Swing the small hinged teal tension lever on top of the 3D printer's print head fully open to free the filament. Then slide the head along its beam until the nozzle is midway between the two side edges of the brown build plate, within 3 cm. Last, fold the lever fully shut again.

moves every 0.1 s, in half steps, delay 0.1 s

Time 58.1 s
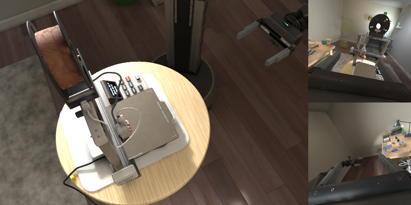C562 R466599422577507437437524426110e360624479 L559661375414507449449502586110e659665458

hold
Le496512501
Le488532502
Le482546501
Le480550501
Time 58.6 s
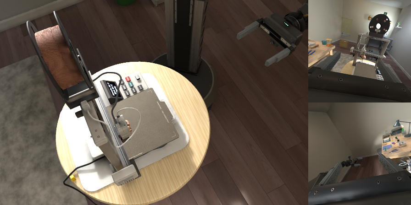C562 R466599422577507437437524426110e360624479 L559661375414507449449502586110e658668458

Le476550498
L486504496502500498460e480534483
L466512485505498495460e488506456
L443520475509498491460
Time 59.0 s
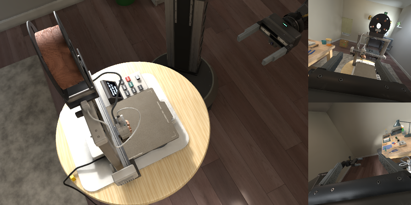C562 R466599422577507437437524426110e360624479 L557661374415508449449502586089e654677457

L426526467512498490460
L419530464514496490460
L424530466512496488460
L428528469512496488462
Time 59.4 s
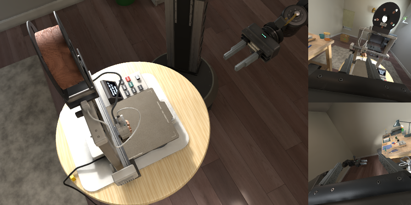C562 R466599422577507437437524426110e360623479 L539668366417520448447498584024e649672433

L424530468514496488500
L415534463514496488500
L407536460514496488500
L405538459516496486500
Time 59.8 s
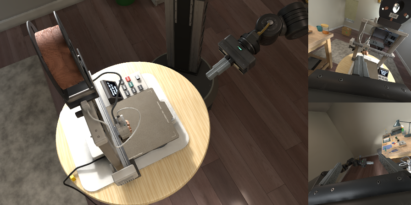C562 R467599422577507437437524426110e360623479 L525674359420530448444495583000e637677417

L407538462516496486500
L408536464514496486500
L410538464514496486500
L411538462516496486500
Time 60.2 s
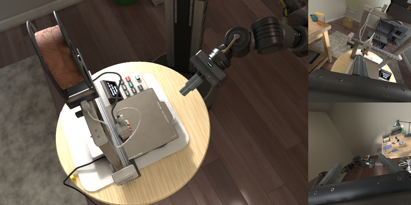C562 R466599422577507437437524426110e360623479 L503683350426545450441491580000e608682396

L413540463516494486500
L413542463514494486500
L424538466509496491500
L439530473
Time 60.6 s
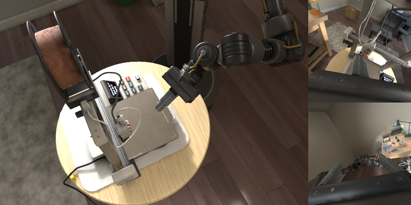C562 R466599422577507437437524426110e360623479 L487690342431555453438489578000e591681389

L460520482
L475512490500500500500
L489506494
L494504497
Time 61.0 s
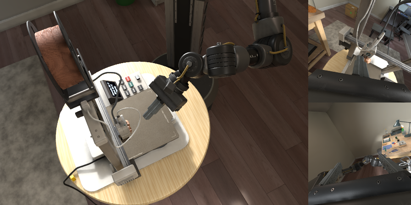C562 R466599422577507437437524426110e360624479 L479694339432556453438489577000e581682388

hold
hold
hold
L486492486505498497500
L466488469509498493500e443468477
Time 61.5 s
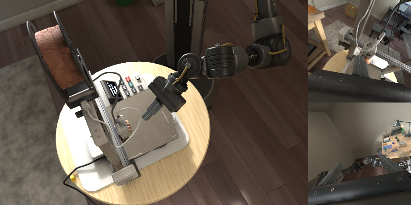C562 R466599422577507437437524426110e360624479 L478694339432556453438489577000e581682388

L451490460512498490500e425458475
L447498462512498490500
L456500471
L468504483
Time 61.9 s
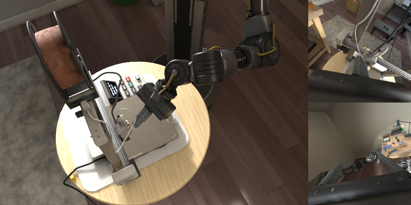C562 R466599422577507437437524426110e360624479 L470693331436563457436486575000e567674383

L481504491500498500500
L488502496
L490498502
L493496507
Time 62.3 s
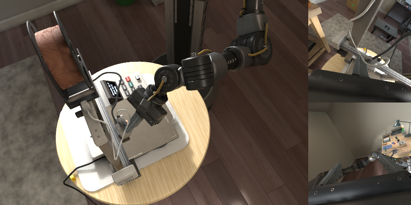C562 R467599422577507437437524426110e360624479 L465693328437564457435486575000e562672382

L497496510
L497496510
L497496510
L496498512
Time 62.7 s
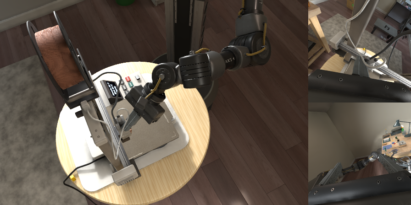C562 R466599422577507437437524426110e360624479 L463693330437564457435486575000e561672382

L496500512
L497502510
L497500506
L500500502
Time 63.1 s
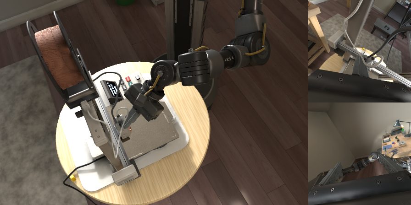C562 R466599422577507437437524426110e360624479 L463693332437564456435486575000e561672383

L509498497
L519498495
L531504493495502505500
L537514493491502509500
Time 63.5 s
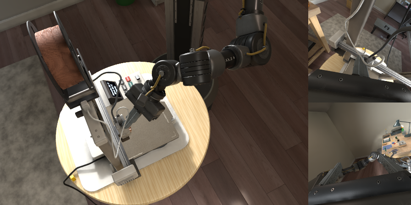C562 R466599422577507437437524426110e360624479 L465692331436564456435487575000e564673383

L533516495491502509500
L523510497493502507500
L510506500495502503500
hold
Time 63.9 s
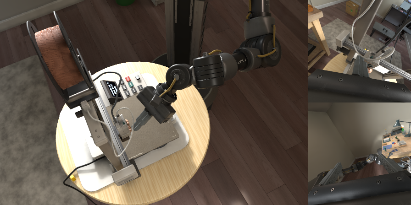C562 R467599422577507437437524426110e360624479 L471695330433558454437487577000e571678385

hold
hold
L487508492507498493500
L474514486514496488500
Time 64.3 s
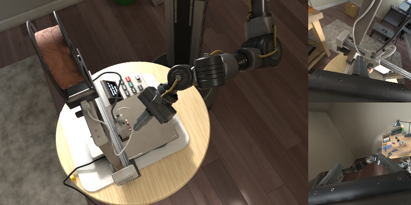C562 R466599422577507437437524426110e360624479 L471695330432557454437488577000e572679385

L466516487
L467514491505498497500
L477508503
L488500514
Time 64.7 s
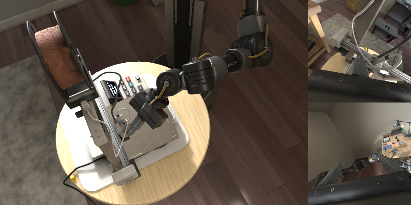C562 R466599422577507437437524426110e360624479 L464699328437564457435486575000e562674383

L487500530
L481500544
L478500551
L476500551
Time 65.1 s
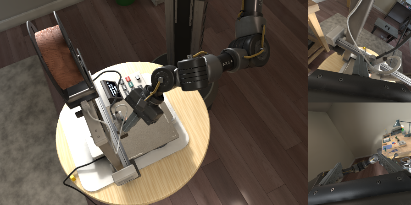C562 R466599422577507437437524426110e360624479 L461699334437564456435486575000e561677385

L476498551e482516511
L477498547e480516511
L480500537e482512509
L486500528
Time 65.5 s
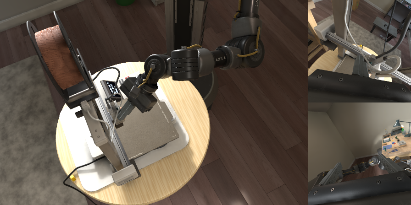C562 R466599422577507437437524426110e360624479 L457699342437564456435487575000e558679386

L489500521
L494498511
L507496507
L519494505498502500500
